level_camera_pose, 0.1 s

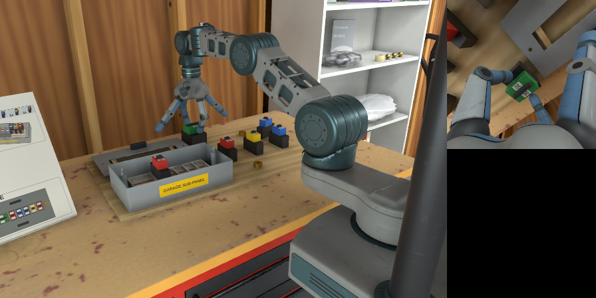R -103 405 1162, 0 100 0, -58 0 82, 54, tips 0 -37 158, 124 0 138, 0 36 157, -124 0 138. Base. Camera 476, -1 39 92, 100 1 0
R474601540500600500442500582054t500500500i500500500m500500500r500500500 B500500500

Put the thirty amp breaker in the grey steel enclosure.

R474601540500600500442500581045t500505500m500495500
